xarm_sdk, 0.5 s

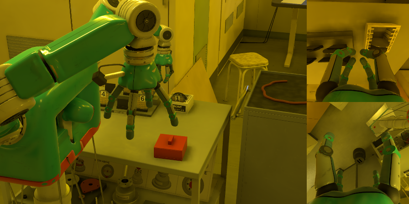R 417 -311 1355, 0 0 -100, -1 100 0, 126, tips 0 -73 123, 72 0 123, 0 72 123, -72 0 123. L 209 722 1012, 0 -8 -100, 76 65 -5, 19, tips 0 16 123, 16 0 123, 0 -16 123, -16 0 123. Base. Camera 664 -1104 1777, -24 87 -42, 97 26 -1
right.set_servo_cartesian([417.4, -311.3, 1355.0, 179.9, -0.1, -179.5])
right.set_gripper_position(850)
right.move_thumb(0.0, -72.6, 123.2)
right.move_index(72.4, 0.0, 123.3)
right.move_middle(0.0, 72.4, 123.3)
right.move_ring(-72.4, 0.0, 123.3)
left.set_servo_cartesian([209.2, 722.2, 1011.8, -177.1, 3.3, 130.8])
left.set_gripper_position(128)
left.move_thumb(0.0, 16.1, 122.5)
left.move_index(15.8, 0.0, 122.9)
left.move_middle(0.0, -16.4, 122.8)
left.move_ring(-16.3, 0.0, 122.7)
base.move(0.0, 0.0, 0.0)

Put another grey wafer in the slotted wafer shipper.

right.move_thumb(0.0, -72.5, 123.2)
right.move_index(72.3, 0.0, 123.3)
right.move_middle(0.0, 72.3, 123.3)
right.move_ring(-72.3, 0.0, 123.3)
left.set_servo_cartesian([95.4, 734.3, 1029.2, -171.7, 8.5, 133.0])
left.set_gripper_position(129)
left.move_thumb(0.0, 16.2, 122.5)
left.move_index(16.5, 0.0, 122.9)
left.move_middle(0.0, -16.5, 122.8)
left.move_ring(-16.5, 0.0, 122.7)
